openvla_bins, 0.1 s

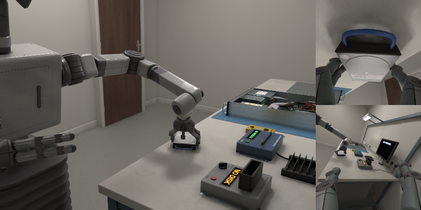R -214 85 608, 83 -9 55, 54 -15 -83, 126, tips 0 -75 146, 12 74 147, -12 74 147. L 124 164 1308, 10 70 71, -98 -5 19, 95, tips 0 54 146, 12 -58 147, -12 -58 147. Camera 1358, 0 -96 -29

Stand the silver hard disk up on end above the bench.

128 128 128 128 128 128 255 128 128 128 128 128 128 128 128 128 128 123 127 123 117 126 162 128 128 128 128 128 128 128 128 128
